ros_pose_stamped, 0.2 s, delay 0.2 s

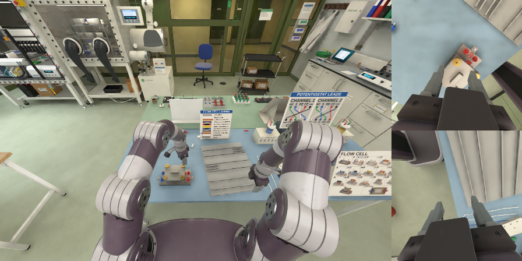R 335 -316 174, 1 0 -100, 100 0 1, 64. L 497 79 166, 1 0 -100, -88 -48 -1, 57. Base. Camera 25 -2 868, 72 -1 -69, -1 -100 0
right_pose: {position: {x: 0.3346, y: -0.3159, z: 0.1735}, orientation: {x: 0.707, y: 0.708, z: 0.002, w: 0.002}}
right_gripper: {position: 0.0643}
left_pose: {position: {x: 0.4968, y: 0.0785, z: 0.1657}, orientation: {x: -0.860, y: 0.510, z: -0.006, w: 0.002}}
left_gripper: {position: 0.0566}
base: {forward: 0.0000, left: 0.0000, turn_left: 0.000}

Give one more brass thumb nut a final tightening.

right_pose: {position: {x: 0.3350, y: -0.3159, z: 0.1735}, orientation: {x: 0.707, y: 0.708, z: 0.002, w: 0.003}}
left_pose: {position: {x: 0.4654, y: 0.1100, z: 0.2232}, orientation: {x: -0.890, y: 0.456, z: -0.003, w: 0.000}}
left_gripper: {position: 0.0686}
base: {forward: 0.0000, left: -0.0001, turn_left: 0.000}
